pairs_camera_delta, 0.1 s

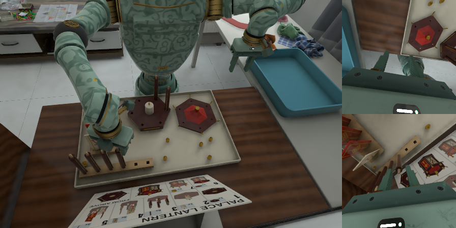R -169 110 583, -6 59 81, 95 27 -13, 36. L 273 -183 745, -6 59 80, -99 5 -12, 52. Base. Camera 721, 7 -59 -80

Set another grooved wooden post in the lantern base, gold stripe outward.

R: position x=-2 y=+14 z=+19 rotation rx=-0.2 ry=+0.0 rz=+0.1 | L: position x=+0 y=+0 z=+0 | base forward=+0 left=+0 turn_left=+0.0
